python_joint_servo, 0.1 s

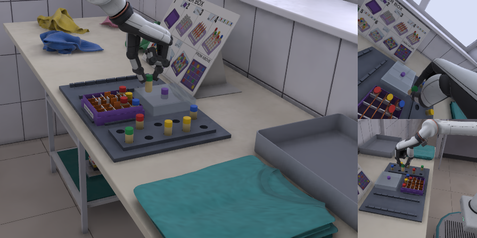R joints 0 1 94 -15 53 -12, 662 18 996, 5 0 -100, 100 -3 5, 5, tips 21 47 176, 22 85 178, 9 62 98, -14 58 86, -30 57 78. Torso joints 302. Base. Camera 138 -1096 1460, 44 79 -43, 88 -47 5
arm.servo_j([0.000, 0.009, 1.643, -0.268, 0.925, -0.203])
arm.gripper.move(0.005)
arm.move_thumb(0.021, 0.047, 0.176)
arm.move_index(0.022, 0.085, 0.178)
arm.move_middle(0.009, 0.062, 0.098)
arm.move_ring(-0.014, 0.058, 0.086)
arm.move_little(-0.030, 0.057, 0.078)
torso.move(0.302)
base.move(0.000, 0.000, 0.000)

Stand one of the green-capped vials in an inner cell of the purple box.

arm.servo_j([-0.094, -0.061, 1.716, -0.347, 0.941, -0.084])
arm.gripper.move(0.000)
arm.move_thumb(0.022, 0.052, 0.175)
arm.move_index(0.023, 0.082, 0.177)
base.move(0.000, 0.000, 0.001)
